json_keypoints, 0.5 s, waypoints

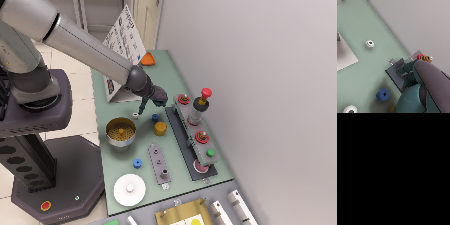R 464 -96 889, 0 0 -100, 92 39 0, 72, tips 15 -12 123, 16 105 124, 7 44 74, -10 40 67, -21 38 60. Base. Camera 258 -582 1476, 34 56 -75, 93 -31 19
{"arm": {"points": [464.6, -96.1, 1009.2, 422.1, -114.1, 889.3, 506.6, -78.2, 889.1], "thumb": [15.2, -12.2, 123.0], "index": [15.6, 105.4, 123.6], "middle": [6.6, 43.7, 74.4], "ring": [-9.6, 39.9, 66.7], "little": [-21.4, 38.5, 60.0]}, "base": [0.0, 0.0, 0.000]}

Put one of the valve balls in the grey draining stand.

{"arm": {"points": [486.2, -89.0, 1036.5, 455.7, -99.8, 916.6, 515.9, -78.4, 916.4], "thumb": [15.1, 3.5, 124.5], "index": [15.8, 77.4, 108.0], "middle": [6.6, 43.7, 74.3], "ring": [-9.9, 39.6, 66.6], "little": [-21.4, 39.5, 60.0]}, "base": [0.0, -0.2, 0.000]}
